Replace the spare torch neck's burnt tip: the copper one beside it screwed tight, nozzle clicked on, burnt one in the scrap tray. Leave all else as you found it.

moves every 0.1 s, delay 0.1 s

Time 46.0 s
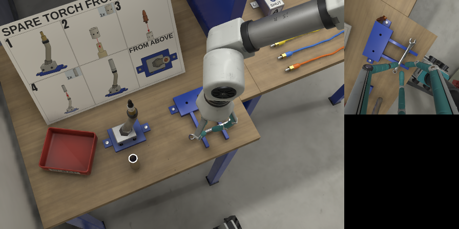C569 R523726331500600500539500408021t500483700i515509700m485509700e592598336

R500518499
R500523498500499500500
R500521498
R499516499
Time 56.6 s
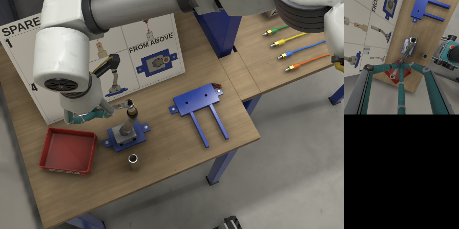C569 R456690325497599511523512403000t500487699i504500699m497501698e540583324

R487499491
R486499490
R489499492
hold
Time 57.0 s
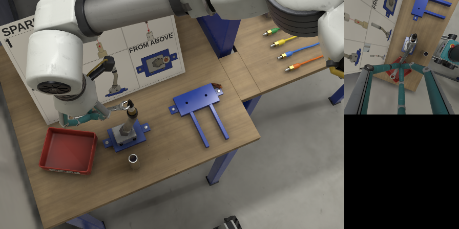C569 R453690323497599511523512403000t500487699i504500699m497501698e537583322

hold
hold
hold
R497485498
R496472497
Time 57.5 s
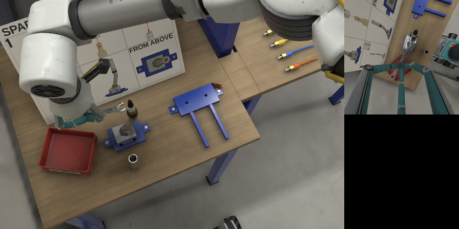C569 R452690322497599511523512403000t500487699i504500699m497501698e536583322

R500463497
R510464498499499500500
R531474501498498499500e528478515
R551485505497497499500
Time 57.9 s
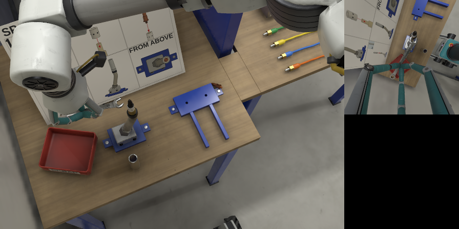C569 R452680322497599511523511403000t500487699i504500699m497501698e539577324

R567493507496496498500
R575497507495495498500
R577498507495495498500
R577498507495495498500
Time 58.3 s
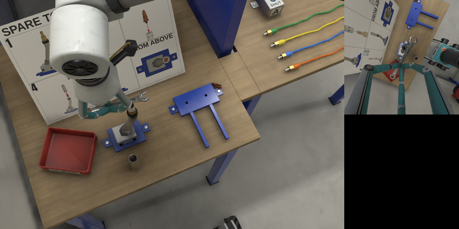C569 R471678324498600507528508404000t500487699i504500699m497501698e558572332

R576499507495495498500
R575501506495495498500e570497512
R569511505496496498500e562501508
R561524505497496498500
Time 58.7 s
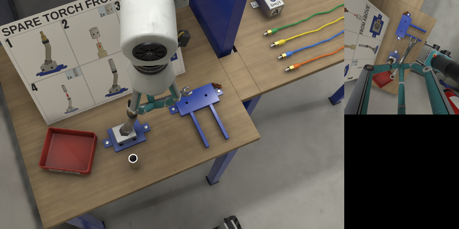C569 R492678326498600503532503405000t500488699i504500699m497501698e574571336

R551541503498497499500
R543554503499497499500
R538563502499497499500
R536566502
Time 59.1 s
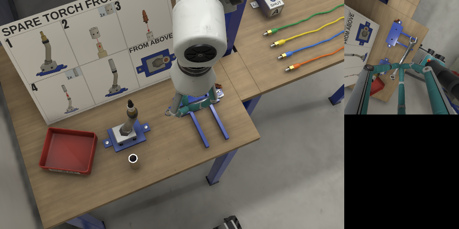C569 R511690328499600500536500407000t500488699i504500699m497501698e590577337

R532567502500498499500e514537500
R528567501e509537499
R521566500e502538498
R513565500501499500500e497540497
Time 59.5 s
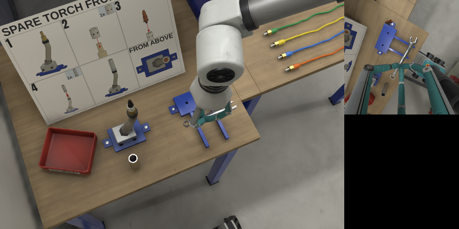C569 R520710329500600499538499407000t500488699i504500699m497501698e593589337

R507560499e496540496
R502554499e499546493
R501541498
R500528498
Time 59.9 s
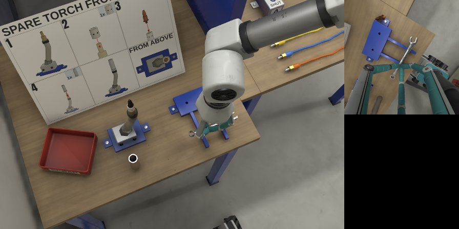C569 R523729329500600500538500408000t500488699i504500699m497501698e591602336

hold
R499506499t500530487m533481480
R500502499500500501500t500522491i474487485m523487487
R500500499t500507497i495499495m504498496
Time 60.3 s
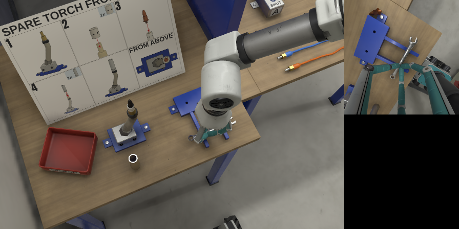C569 R523734329500600500538500408000t500488699i504500699m497501698e591605335

Rt500497501i509507500m490506501
Rt500494502i511507501m489506502
Rt500493502
Rt500497501
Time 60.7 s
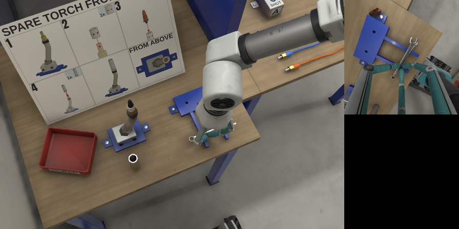C569 R523735329499600500538500408016t500484700i512507699m488507699e592605335

Ri501501500
Rt500501500
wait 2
R498484499
R496469499500502500500
R485453500500508500500
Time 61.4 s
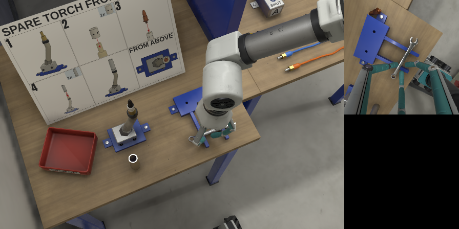C569 R523734329499600500539500408020t500483700i514509700m486508700e592605335

R475446500500515499500
R462441501500523499500e482471505
R454439501500527499500
R450438502500530500500
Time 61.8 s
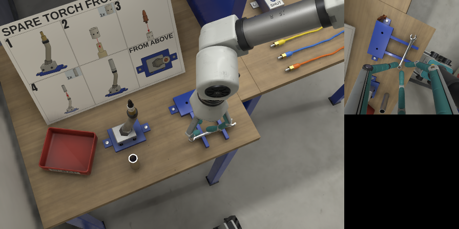C569 R516717329499600500524500403020t500483700i514509700m486508700e589595337

R448438502500531500500
R448438502500531500500
R447438502500531500500
R446440502500532500500
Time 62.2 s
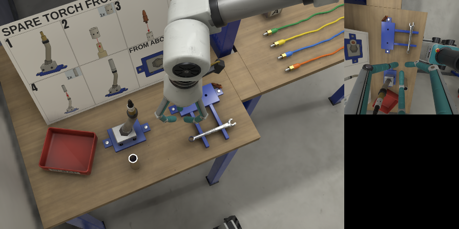C569 R500699330499600500492500400020t500483700i514509700m486508700e579587337

R444445502500532500500
R442459501500532500500
R444476501500529500500
R458498500500522500500
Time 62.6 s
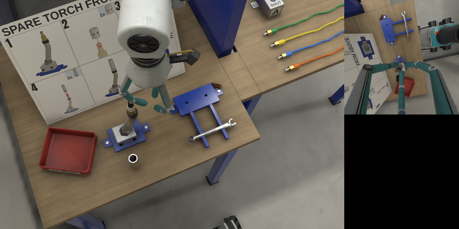C569 R486685331500600500463500407021t500483700i514509700m486508700e569582336

R474514500e475511493
R489523499e488513496
R497524499
R499517499
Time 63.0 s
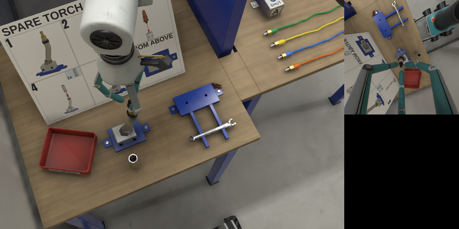C569 R475687332500600500446500416021t500483700i514509700m486508700e559585333

hold
hold
hold
hold
